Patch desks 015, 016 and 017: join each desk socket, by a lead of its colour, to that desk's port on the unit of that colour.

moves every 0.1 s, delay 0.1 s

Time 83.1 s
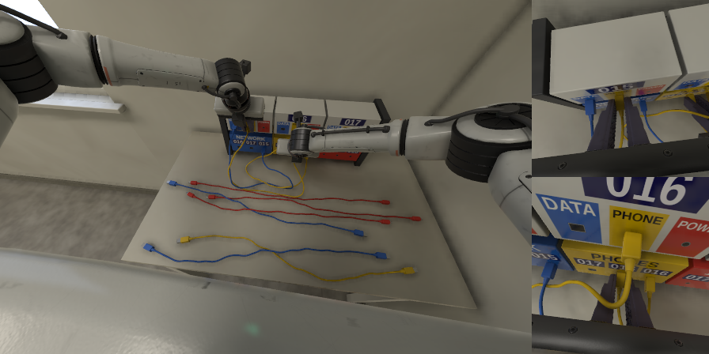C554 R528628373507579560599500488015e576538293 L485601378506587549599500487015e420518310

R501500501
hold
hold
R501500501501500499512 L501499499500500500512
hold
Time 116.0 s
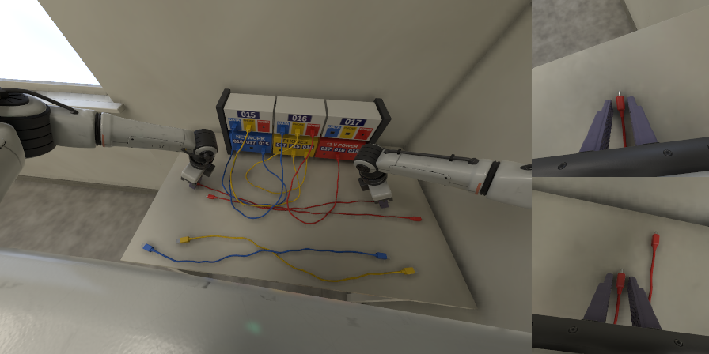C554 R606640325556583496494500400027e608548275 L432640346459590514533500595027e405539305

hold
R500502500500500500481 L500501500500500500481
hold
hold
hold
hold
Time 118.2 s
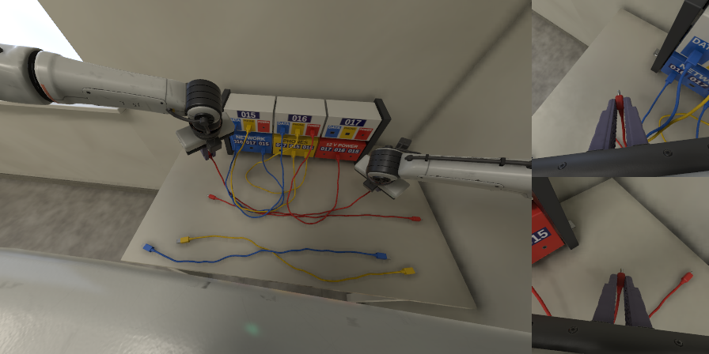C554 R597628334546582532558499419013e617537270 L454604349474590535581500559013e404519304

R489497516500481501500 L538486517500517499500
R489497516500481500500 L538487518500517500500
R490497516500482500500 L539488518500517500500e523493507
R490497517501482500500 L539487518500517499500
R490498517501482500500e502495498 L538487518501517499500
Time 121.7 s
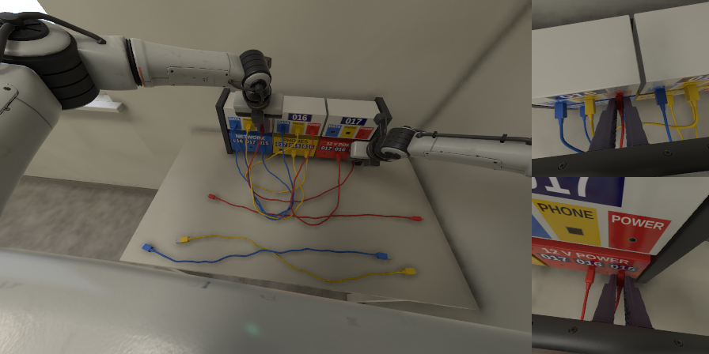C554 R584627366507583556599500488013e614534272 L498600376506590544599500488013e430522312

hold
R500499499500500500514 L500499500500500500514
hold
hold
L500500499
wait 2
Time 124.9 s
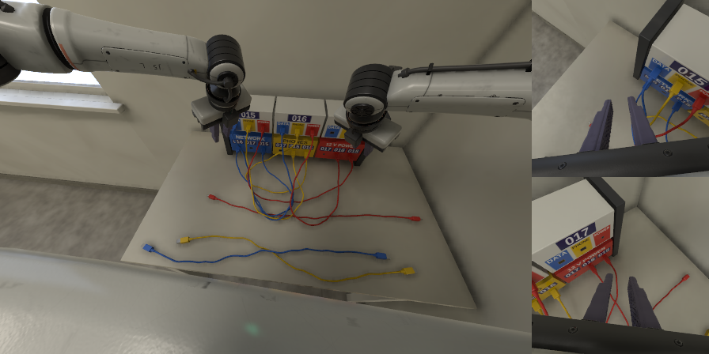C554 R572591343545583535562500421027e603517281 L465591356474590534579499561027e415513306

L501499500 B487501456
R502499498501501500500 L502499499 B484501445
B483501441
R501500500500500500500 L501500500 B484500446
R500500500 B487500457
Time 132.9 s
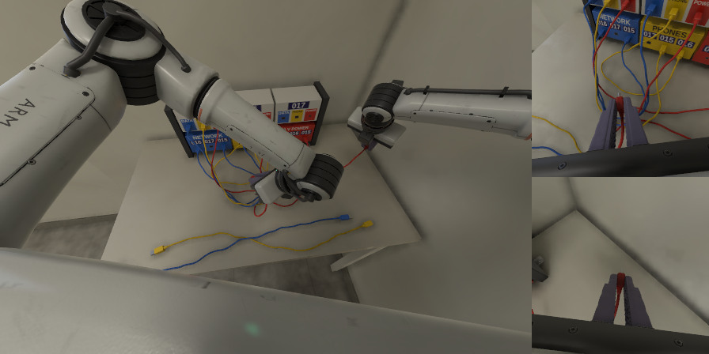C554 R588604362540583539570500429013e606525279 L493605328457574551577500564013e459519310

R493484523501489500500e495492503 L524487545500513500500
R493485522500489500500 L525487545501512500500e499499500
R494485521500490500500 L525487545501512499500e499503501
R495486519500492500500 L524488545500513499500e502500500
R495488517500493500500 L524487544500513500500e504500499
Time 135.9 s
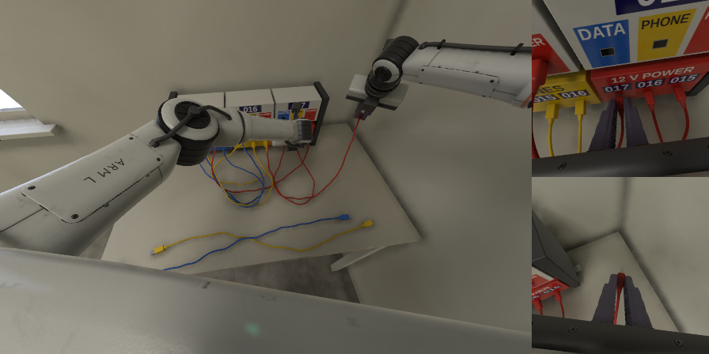C554 R582590382526582550589500454013e600522283 L518628390491575565599500514013e469545307

L498499513
L498499512
L499499506
L500499501
L500499500
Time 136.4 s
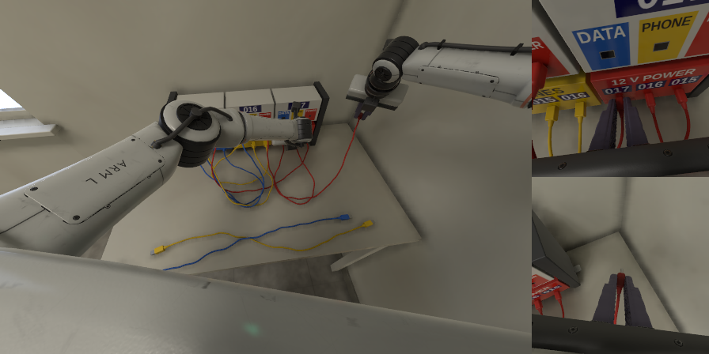C554 R582590382526582550589500454013e600522283 L518628390491575565599500514013e469545306

L500499500
hold
hold
L500499500501500500514
hold
hold
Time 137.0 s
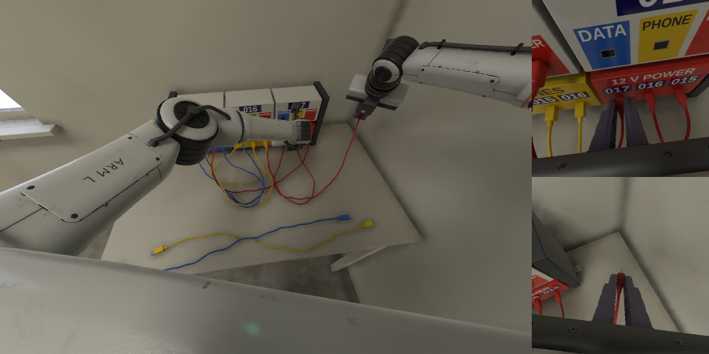C554 R582590382526583550589500454013e600522283 L518628390491575566599500513013e468545306

L500499500500499500500
hold
hold
hold
L500500499
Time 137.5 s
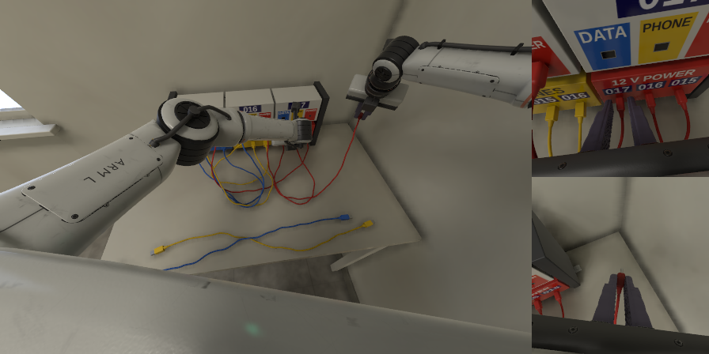C554 R582590382526582550589500454013e600522283 L518627390491575566599500514027e468545306

R498501500500498500500 L501497496
R494501501500495500500 L501491491
R490500501500491500500 L501483486
R487501501499489500500 L502477482499498500500
R486502502499487500500 L503469479497495499500
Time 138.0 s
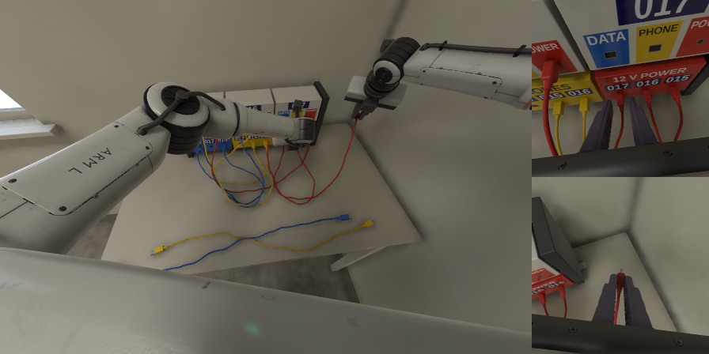C554 R579591383521583552593500463013e601522283 L518622385491574566599500514027e466540308

R485501503500486501500 L504462476495491499500
R484501502500485501500 L504457474494489499500
R483502501500484500500 L504455472493489499500
R479504502500485500500e500502500 L495457475494488499500
R474505502500486500500e495502504 L482463479497487499500
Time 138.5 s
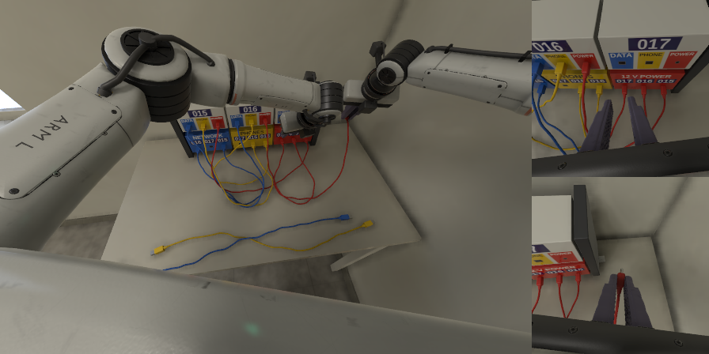C554 R570592384505583555600500491013e602524282 L520600372482580557595500531027e464525309

R467507502500488500500e490503507 L466474487500485500500
R461509502500490500500 L452489496502484502500
R461511503500492500500 L447498501504484503500
R466512504500494500500 L450500503504484503500
R475511505501496500500 L456500503504486503500
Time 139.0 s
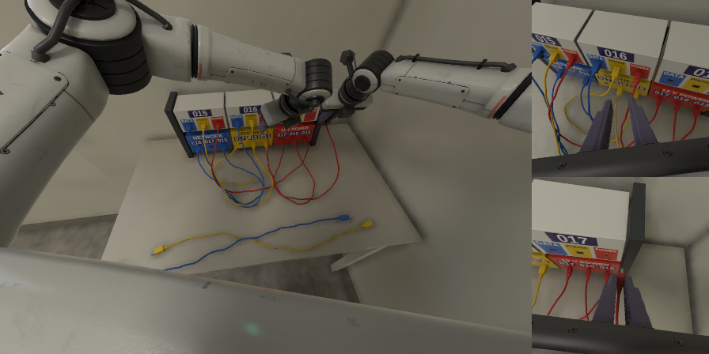C554 R551597385494583555599500511013e596527286 L498591367465578552583499556027e454516310

R484510507 L464500502503489503500
R491507506 L475500502502492503500
R496503502 L489500501
R500501500
hold
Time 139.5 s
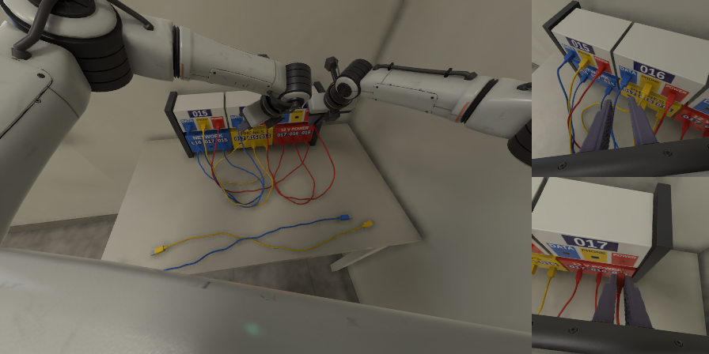C554 R544601388493583556599500513013e590530289 L484591369455574549573500568027e448515311

hold
hold
R500499504
R499499508499500500500
R498500508
R499500507
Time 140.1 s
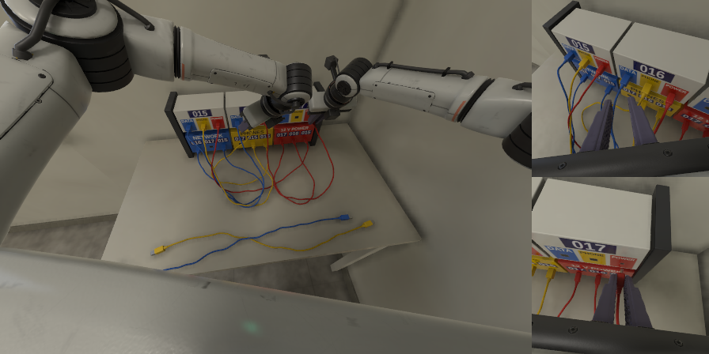C554 R544601389493583555599500513013e588531290 L484591368455574549573500568027e448515311

R499499507 L500500500
R499499507
R499499507
R499499509
R499500512
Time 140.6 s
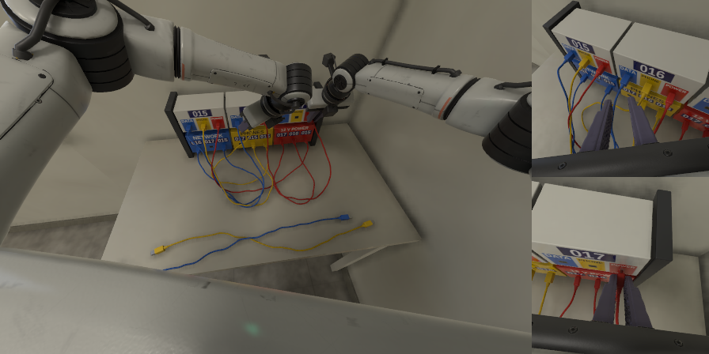C554 R544601392493584554599500513013e584532291 L484591369455574549573500568027e448515311

R499500514
R499500512
R499499510503500501500
R500499505e506495499
R501499500
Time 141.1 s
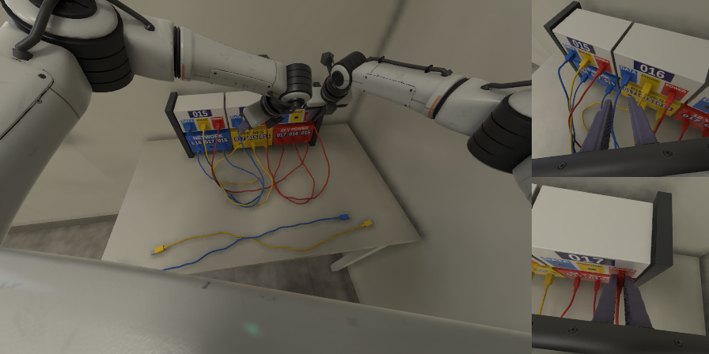C554 R543601394493584553599500513013e581533293 L484590369455574549573500568027e448515312

R500499499
R500499499
hold
hold
R500499499500500500514
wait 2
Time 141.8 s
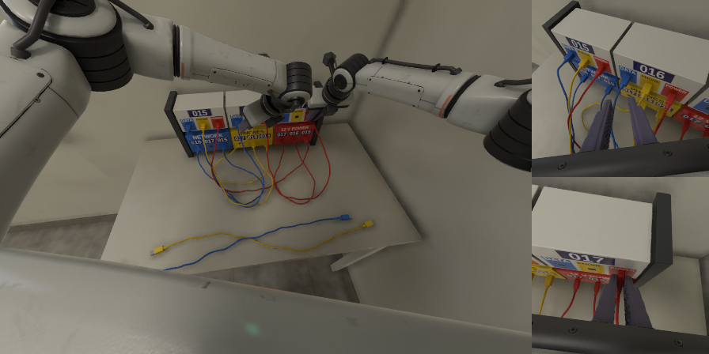C554 R544600393492583555599500513013e584531291 L484590368455574549573500568027e448515311

hold
hold
hold
R500497498 L496502496500499500500
R501490494500501500500 L489505488500496499500
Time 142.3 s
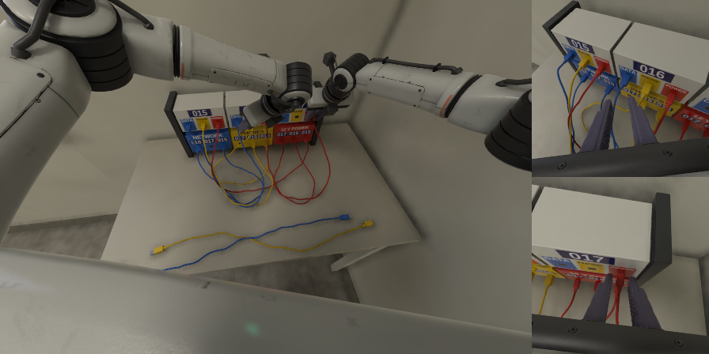C554 R544600393492583555599500513027e584531291 L484590368455574549573500568027e448515311

R502485488500503500500 L482508481500494499500
R504485482500505500500 L477510476499492500500
R505491477499509500500 L473512471499491500500
R507502471499513500500 L470514468499490500500
R508508467499516500500 L468515466499490499500
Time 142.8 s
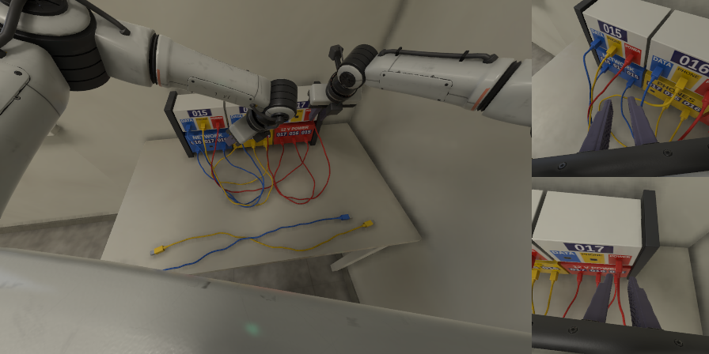C554 R545594384498583555600501502027e591525288 L472596356449575542564499577027e440515311

R509510466499518500500e507492496 L468515465499489499500
R508510466498518500500 L468515465499489500500
R509511466498518500500 L468515466499489500500
R509511466499518500500 L468515466499489500500
R508511466499517500500 L468514465499489500500e478503496
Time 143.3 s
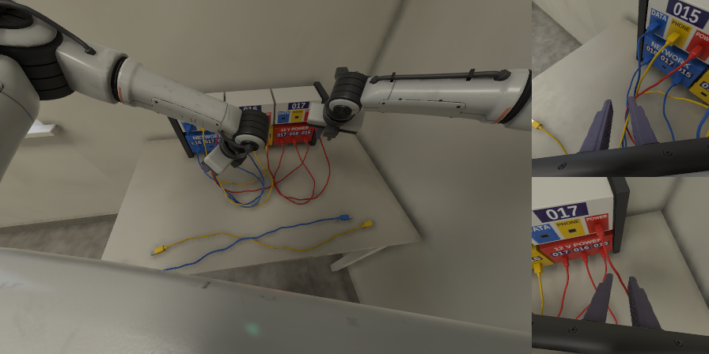C554 R550600365517584552595500469027e596522285 L454604337443576531547499588027e427518311

R509511466498517500500e500500500 L468515465499489499500
R509510466499518500500e498498501 L469514466499489499500
R508509466499518500500 L468514466499489500500
R508511466499518501500 L468515465500489500500
R509511466499518501500 L468515466500489500500
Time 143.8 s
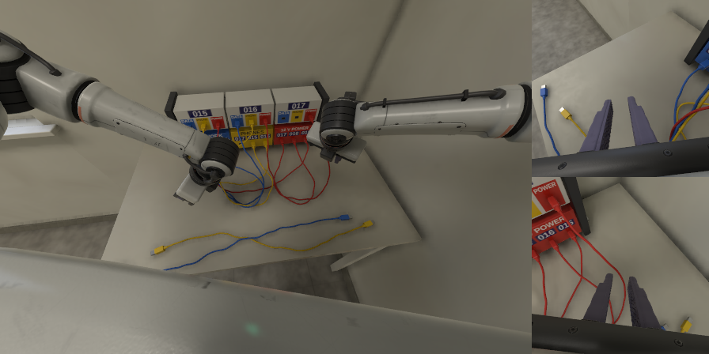C554 R555605346532585542580500440027e596523285 L436612317439577518528500596027e414521308

R509511466498518500500 L469515466499490499500
R508511466498518500500 L469515465499490499500
R508511466499517501500e500505500 L468514466500489500500
R509513467499517501500 L468514466500489500500
R510515469499518500500 L469514466499490499500
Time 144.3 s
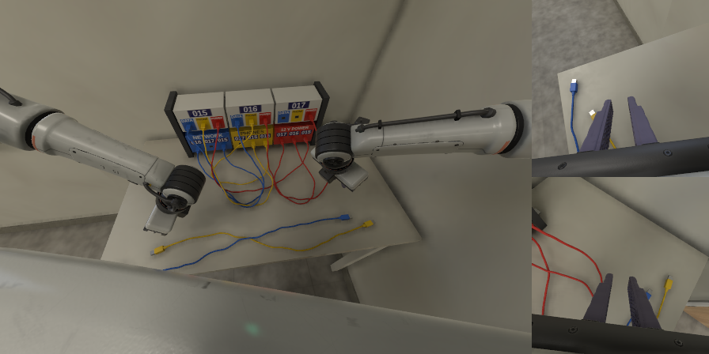C554 R559611329542586530558500418027e597526285 L420619300437578507510500600027e399527301

R510518471499518500500e500509501 L469515466499490499500e465516472
R510522473499517501500e503516499 L469515466500489500500e461523464
R509524478500516501500 L470513468500490500500e464519461
R509526484500515500500 L473512471500491500500e470514462
R508524491500513500500 L477510475500493499500e476510463
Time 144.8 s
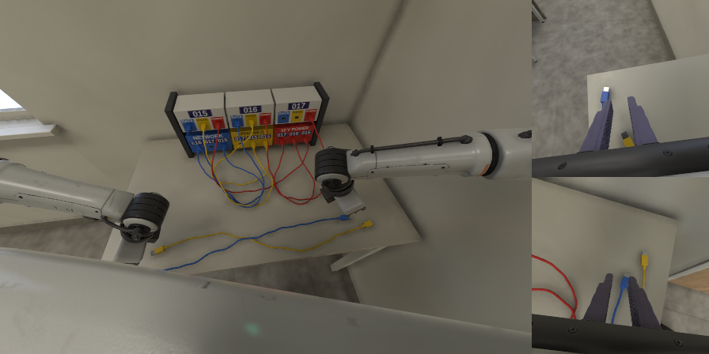C554 R565623313549586513525500403027e598535284 L401629280439579493488500599027e380537284

R506522495499511501500 L481509479500494499500e481506468
R504515498500508501500 L487506485500496500500e488503479
L494502494e496503491
R500501501 L499500499
L500500500500499500500
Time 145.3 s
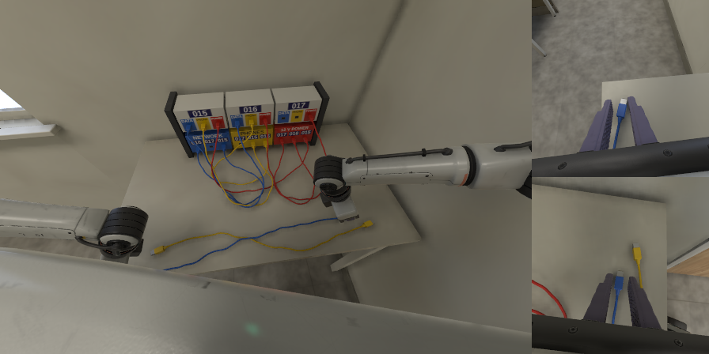C554 R567631310549587505511500401027e598541284 L394632272440579488481500598027e371540270

hold
L500500500500500500500
R499504500 L501504500500502502504
R498511500500501499500 L502510500499504505500
R498516500 L502513501499504506500
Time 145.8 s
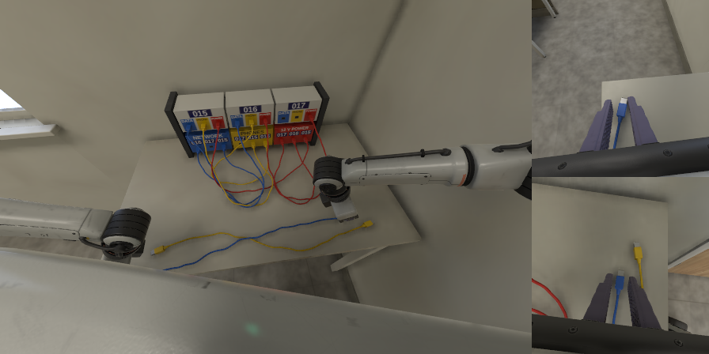C554 R567633311549587505511500401027e598541284 L394633272438578489482500598027e372540272

R499516500 L502514501499502504500
R500513500 L501513499
R500511499 L500511500
R500508500 L500508500
hold
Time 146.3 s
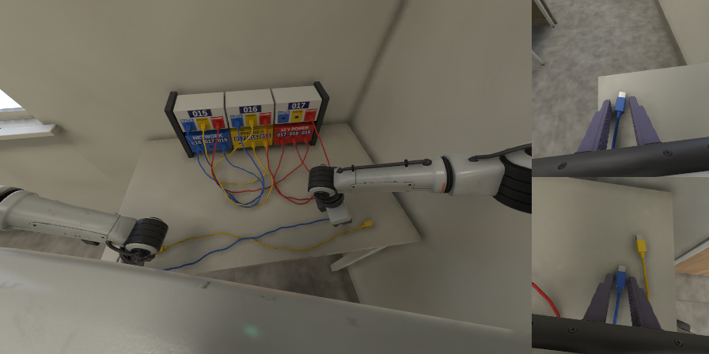C554 R567640310550586505510500400027e595546285 L395640272434574489484500599031e378546280

hold
R500501500500500500482 L500502500500500500478
hold
hold
hold
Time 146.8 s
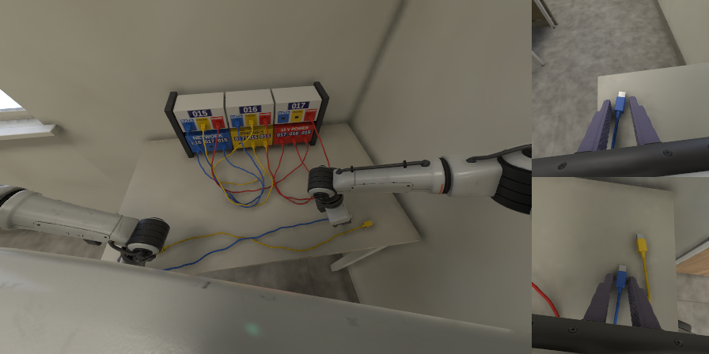C554 R566640311550586505510500400027e595547285 L395640272433574489484500599031e378547281

hold
hold
L500502500501501499500
hold
hold
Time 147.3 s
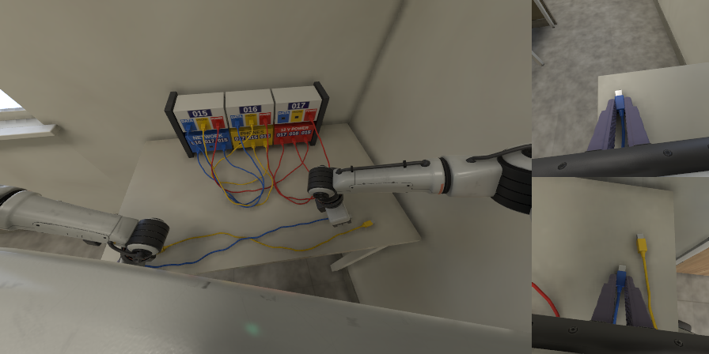C554 R566640311550586505510500400015e595547285 L395640272433574490484500599015e378547280

R499495505500496500500 L499493508500503499500
R497489510500493500500 L499484517500507499500
R496483514500491500500 L499476522500509500500
R496481516499488500500e500483503 L500471526500511501500
R495479519499486500500e500480503 L501467531500513501500
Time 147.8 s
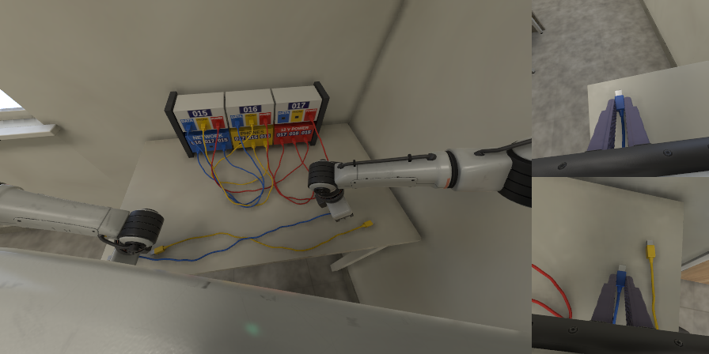C554 R565635315549586511522500402015e595544285 L395632279434575497496500600015e376543278

R494477521500486500500 L502466534500514501500
R493476523500485500500 L504468535500514501500
R493476523500485500500 L509470537500514501500e501486504
R491476524501485500500 L515473541500515500500e506484511
R489478524501484500500 L520476544500516500500
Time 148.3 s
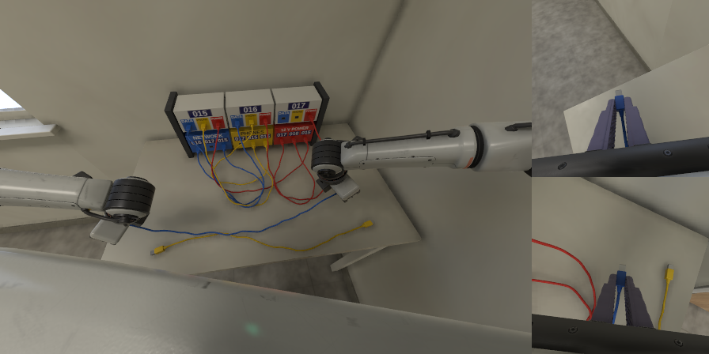C554 R562622327544586524548499412015e595534286 L398614299435574515522500597015e374535277

R487480524500484500500 L524481545501516501500
R486482525500485500500 L527484545501516500500
R484484525500485500500 L529486545500516500500
R482485525500484500500 L530486545500516500500
R480487525500484500500e492490503 L530486545501516500500
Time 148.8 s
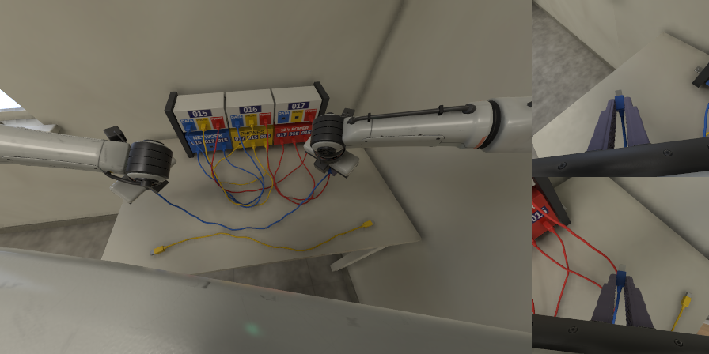C554 R554612341535586536572499431015e594527287 L412605324442574534551501586015e382528287

R479489525500484501500 L530487544501516500500e515489514
R479490524501484501500 L529487544500517499500e514488511
R478490524501485500500 L529486545500517499500
R477491524500485500500 L530487545501516500500
R477491524500484500500 L529490544501516500500
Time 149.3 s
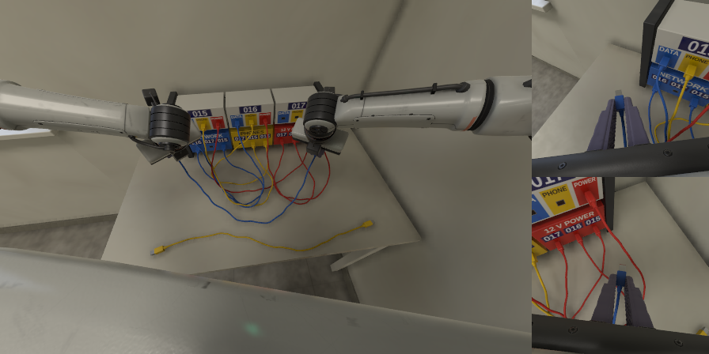C554 R542606355523586545589499455015e589524289 L429597349455574550575501566015e390522295

R478491525500484500500 L524504540500517500500
R477491525501484501500 L519521533500518499500
R477491524501484501500 L510536521501518499500
R478491524500485500500 L503544511501519500500
R479493525500485500500e485501505 L501546507500518500500e491517493
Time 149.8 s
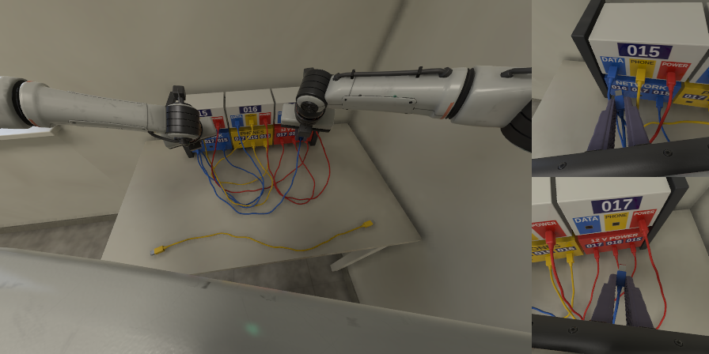C554 R531601367509587549598500482015e583524291 L439604366471574561591501542015e394525298

R479496524501485500500e484503505 L503544507499516499500e494515497
R483500522501487500500e486507504 L508536509499512499500e503514502
R487503520500490500500e486509503 L511527511500508500500
R491504517500492500500 L512519511500505500500
R493505513501493500500 L511514509500503499500
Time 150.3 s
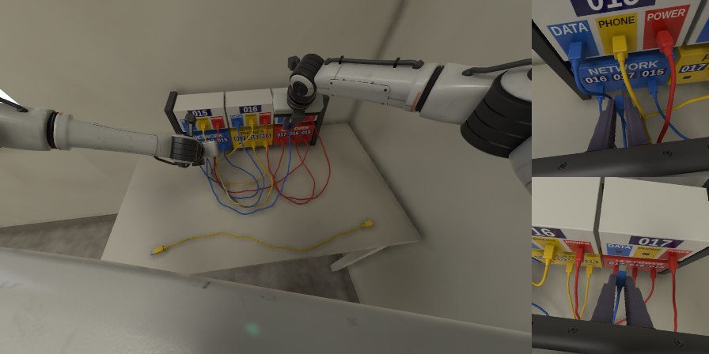C554 R520600381496587550600500508015e574527294 L443625372489574567599501516015e394533298

R496504507501496500500 L507507505500502499500
R499501502 L502502502
hold
hold
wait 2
R500500504500499501500 L499501503
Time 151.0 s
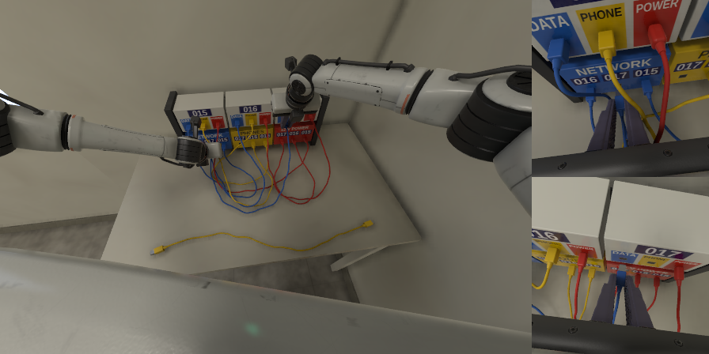C554 R519601384494586550599499513015e572529294 L445627374491574567599500514015e397535300

R499499507 L498501507
R498500508 L498501508
R498500507 L499500507
R499500506 L499500507
R500500507 L499500508
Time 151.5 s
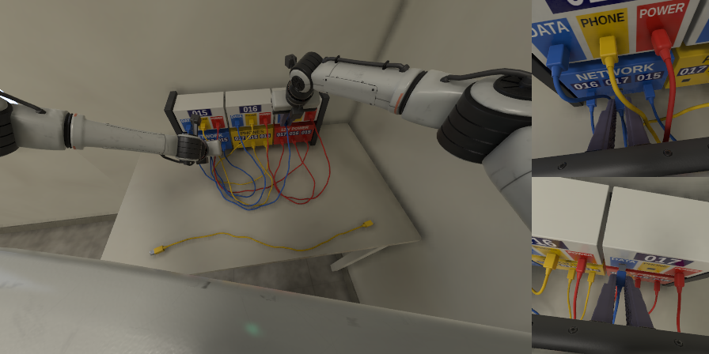C554 R518601387493586550599500514015e569531295 L445627377491574567599500514015e397535301

R499501510 L498500510
R499501512 L497500512500499501500
R498501514 L497500515
R498501517 L497500518
L496500518
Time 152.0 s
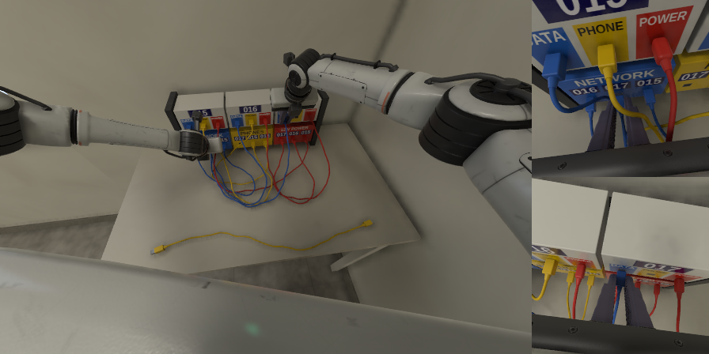C554 R518600390493587549599500514015e563533296 L444627380490575566599501514015e399535303

L497500513
R500501507 L498500506
R501501501 L499501500
R501501500 L499500499
hold
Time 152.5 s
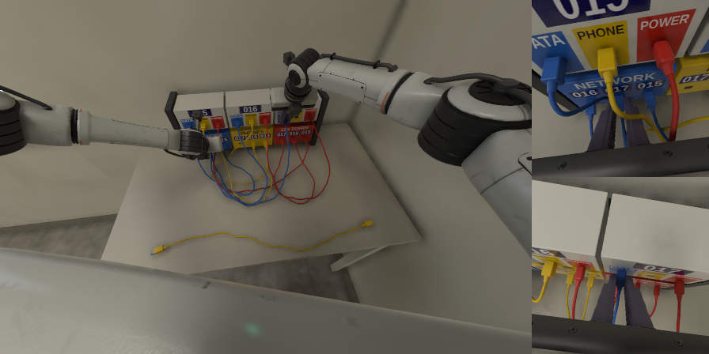C554 R518600390493587549599500514015e565532295 L444627380490574566599501514015e399535302

R500501501500500500500 L499500500
hold
hold
R500501500500500500512 L499500500500500500512
hold
hold
